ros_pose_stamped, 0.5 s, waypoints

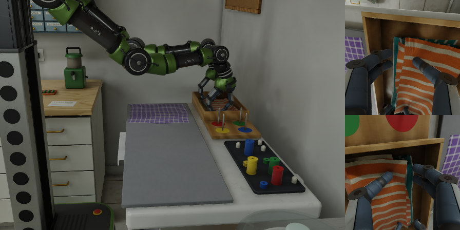R 713 -74 52, -25 -1 -97, -97 -1 25, 36, tips 0 -27 146, 12 26 147, -12 26 147. L 710 105 52, -25 0 -97, 97 1 -25, 36, tips 0 27 145, 12 -26 146, -12 -26 146. Base. Camera 362 -1422 513, 11 94 -34, 99 -11 2
right_pose: {position: {x: 0.7126, y: -0.0735, z: 0.0517}, orientation: {x: 0.706, y: -0.697, z: -0.086, w: 0.091}}
right_gripper: {position: 0.0358}
right_thumb: {thumb_x: 0.0000, thumb_y: -0.0272, thumb_z: 0.1459}
right_index: {index_x: 0.0115, index_y: 0.0259, index_z: 0.1470}
right_middle: {middle_x: -0.0115, middle_y: 0.0257, middle_z: 0.1469}
left_pose: {position: {x: 0.7102, y: 0.1049, z: 0.0525}, orientation: {x: -0.698, y: -0.705, z: 0.088, w: 0.090}}
left_gripper: {position: 0.0359}
left_thumb: {thumb_x: 0.0000, thumb_y: 0.0272, thumb_z: 0.1454}
left_index: {index_x: 0.0115, index_y: -0.0260, index_z: 0.1463}
left_middle: {middle_x: -0.0115, middle_y: -0.0256, middle_z: 0.1464}
base: {forward: 0.0000, left: 0.0000, turn_left: 0.000}

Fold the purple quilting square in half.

right_pose: {position: {x: 0.7129, y: -0.0731, z: 0.0854}, orientation: {x: 0.704, y: -0.699, z: -0.092, w: 0.090}}
right_gripper: {position: 0.0359}
right_index: {index_x: 0.0115, index_y: 0.0260, index_z: 0.1470}
right_middle: {middle_x: -0.0115, middle_y: 0.0258, middle_z: 0.1469}
left_pose: {position: {x: 0.7096, y: 0.1051, z: 0.0860}, orientation: {x: -0.698, y: -0.705, z: 0.091, w: 0.087}}
left_gripper: {position: 0.0358}
left_thumb: {thumb_x: 0.0000, thumb_y: 0.0265, thumb_z: 0.1453}
left_index: {index_x: 0.0115, index_y: -0.0262, index_z: 0.1462}
left_middle: {middle_x: -0.0115, middle_y: -0.0261, middle_z: 0.1462}
base: {forward: 0.0000, left: -0.0006, turn_left: 0.000}
